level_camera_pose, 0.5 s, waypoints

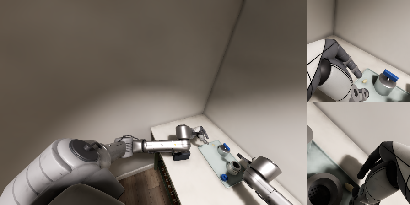R 573 705 265, 0 100 0, 86 0 51, 8, tips 17 33 122, 18 68 123, 7 47 80, -11 44 72. L 355 605 410, 68 68 -29, -39 0 -92, 13, tips 15 -30 134, 16 -71 135, 7 -47 81, -11 -43 71. Base. Camera 751, 0 59 81, 100 0 0
R643676316500600500586500551008t500500500i500500500m500500500r500500500 L589651352568568471461500408013t500500500i500500500m500500500r500500500 B500500500

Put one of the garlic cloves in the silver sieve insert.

R641684316500600500586500551008r500500501 Li499499500m499500500
